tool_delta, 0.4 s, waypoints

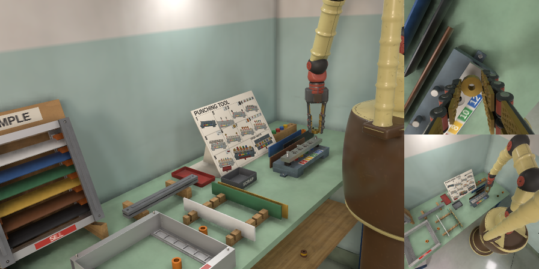R 465 537 1533, 0 100 -1, 99 -1 -14, 30. Base. Camera 1483, -2 33 94, 100 7 0

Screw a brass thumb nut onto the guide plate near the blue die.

R500500505501500500470 B500500500
